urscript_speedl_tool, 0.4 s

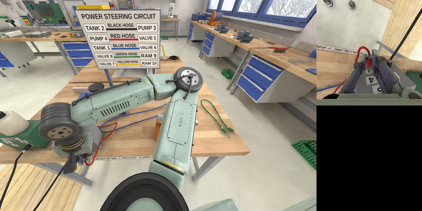R -293 444 160, -23 97 1, -93 -22 -30, 14. Base. Head -16 44. Camera 500, 0 69 72, 100 0 0

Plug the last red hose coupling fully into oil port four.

speedl(in_tool([-0.026, 0.000, 0.001, 0.02, 0.00, 0.02]), a=5)
rq_move(239)
set_base([0.000, 0.000, 0.000])
set_head([0.00, 0.00])
